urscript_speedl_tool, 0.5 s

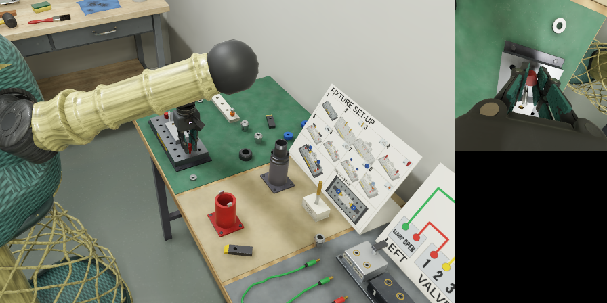R -140 976 1156, 0 100 -1, -90 -1 -44, 18. Camera 1894, 0 66 75, 100 0 0

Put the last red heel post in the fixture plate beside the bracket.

speedl(in_tool([-0.001, -0.001, 0.035, 0.00, 0.00, 0.00]), a=5)
rq_move(179)
